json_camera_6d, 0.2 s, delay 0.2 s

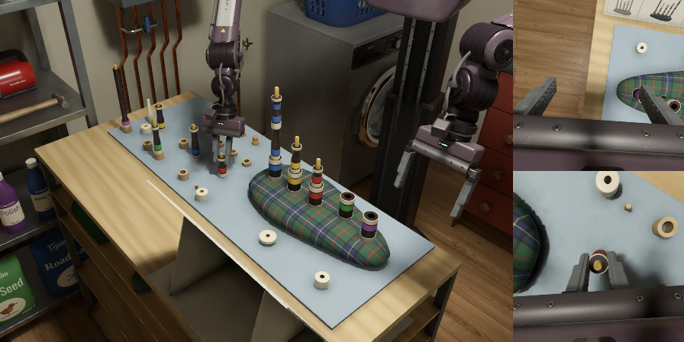R -98 -36 1427, -7 94 35, -96 -16 22, 23. L 322 45 956, -24 89 38, -69 -43 59, 110. Base. Camera 903, 0 -80 -60
{"right": {"position": [-0.098, -0.036, 1.427], "rotation": [-0.263, 0.316, -0.912, -0.962, -0.156, 0.223], "gripper": 0.023}, "left": {"position": [0.322, 0.045, 0.956], "rotation": [-0.686, 0.117, -0.718, -0.687, -0.431, 0.585], "gripper": 0.110}, "base": [0.000, 0.000, 0.000]}

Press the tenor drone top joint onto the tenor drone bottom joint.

{"right": {"position": [-0.076, -0.088, 1.385], "rotation": [-0.263, 0.317, -0.911, -0.962, -0.155, 0.223], "gripper": 0.000}, "left": {"position": [0.322, 0.045, 0.956], "rotation": [-0.685, 0.117, -0.719, -0.687, -0.431, 0.585], "gripper": 0.110}, "base": [0.000, 0.000, 0.000]}
